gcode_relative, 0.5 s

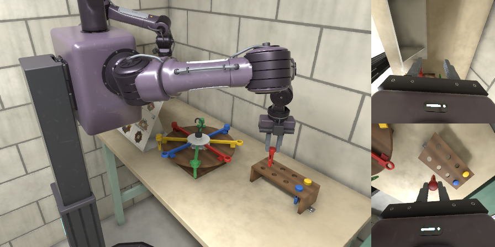R 519 -317 208, 0 0 -100, 75 -66 0, 24. L 473 339 271, 0 0 -100, 100 0 0, 56. Base. Camera -182 -817 743, 49 73 -47, 83 -56 -1

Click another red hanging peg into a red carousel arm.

T1 G91 G1 X-62.0 Y104.6 Z9.6 A0.0 B0.0 C0.0 S0.0
T2 G91 G1 X0.0 Y0.3 Z-0.1
